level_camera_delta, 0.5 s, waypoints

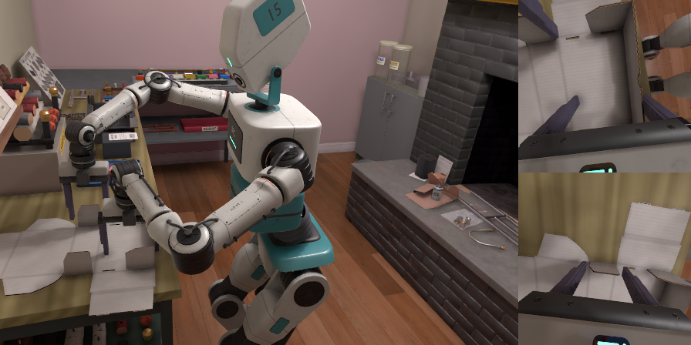R -465 692 1093, 0 100 0, 97 0 23, 86. L -309 723 980, -6 98 17, 97 2 24, 124. Base. Camera 1559, 3 43 90, 100 -7 0

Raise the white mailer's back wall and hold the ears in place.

R526479509500500500500 L502511499501501496496 B500500500
